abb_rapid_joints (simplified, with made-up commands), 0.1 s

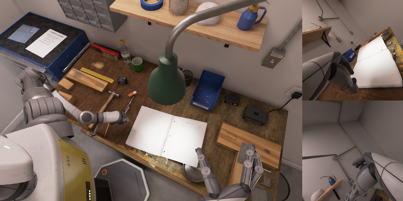R joints 41 45 -1 138 -141 64 -77, 541 -84 616, 42 90 -14, 87 -36 33, 104, tips 9 -10 133, 25 112 135, 7 113 135, -11 113 131. L joints -37 63 -40 128 -71 -40 106, 283 300 100, 44 -1 -90, -89 14 -43, 3, tips 17 -36 122, 19 -65 124, 7 -47 80, -11 -43 71. Torso joints 924. Camera 359 -116 1055, 11 47 -88, 95 -32 -5
T_ROB_R: MoveAbsJ [41.4,44.8,-1.1,137.7,-140.9,63.7,-77.0], v10, fine, tool0;
T_ROB_R: g_MoveTo 103.7;
T_ROB_R: Set_thumb [8.8,-9.9,133.1];
T_ROB_R: Set_index [24.9,112.2,134.9];
T_ROB_R: Set_middle [6.5,112.7,135.3];
T_ROB_R: Set_ring [-11.4,113.1,131.4];
T_ROB_L: MoveAbsJ [-37.5,63.3,-39.8,128.0,-71.1,-39.9,105.6], v10, fine, tool0;
T_ROB_L: g_MoveTo 3.2;
T_ROB_L: Set_thumb [17.3,-36.5,122.2];
T_ROB_L: Set_index [18.6,-65.0,123.6];
T_ROB_L: Set_middle [6.9,-46.7,80.2];
T_ROB_L: Set_ring [-10.7,-43.4,71.0];
Set_torso [923.7];

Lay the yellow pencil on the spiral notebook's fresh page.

T_ROB_R: MoveAbsJ [41.7,44.8,-1.2,137.5,-140.8,63.8,-77.0], v20, fine, tool0;
T_ROB_L: MoveAbsJ [-41.0,71.6,-38.1,126.6,-73.4,-33.7,111.8], v400, fine, tool0;
T_ROB_L: g_MoveTo 3.4;
T_ROB_L: Set_thumb [17.1,-36.9,122.5];
T_ROB_L: Set_index [18.6,-64.5,123.5];
T_ROB_L: Set_middle [6.8,-47.6,80.0];
T_ROB_L: Set_ring [-10.7,-43.4,70.9];
Set_torso [922.5];
